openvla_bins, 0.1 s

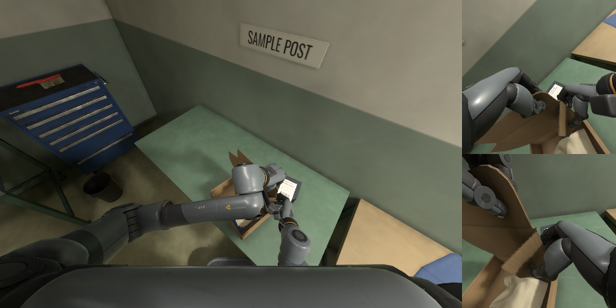R 169 205 670, -51 -2 86, 78 -45 44, 42, tips 17 16 123, 26 74 125, 6 74 125, -15 74 121. L 155 120 575, 11 54 83, -80 55 -25, 0, tips 17 -37 123, 24 -51 124, 6 -52 123, -13 -51 121. Base. Head 0 52. Camera 835, 0 -61 -79

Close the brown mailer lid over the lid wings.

128 130 128 128 128 128 135 128 127 128 128 129 128 128 129 128 128 129 128 128 128 128 128 128 128 0 128 128 128 128 128 128 128 128 128 128 128 128 128 128 128 128 128
